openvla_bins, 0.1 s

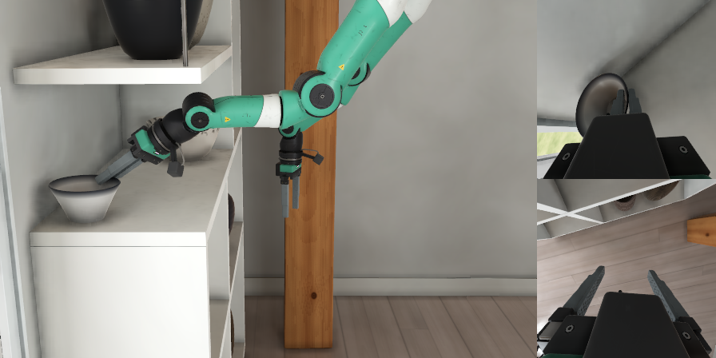R 64 86 1897, 0 97 25, 35 -23 91, 80. L -333 1 1331, -81 54 22, 39 22 89, 7. Base. Camera 1312, 0 -97 -25

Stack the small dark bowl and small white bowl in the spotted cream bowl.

128 128 128 128 128 128 255 131 123 132 126 123 131 1 128 128 128
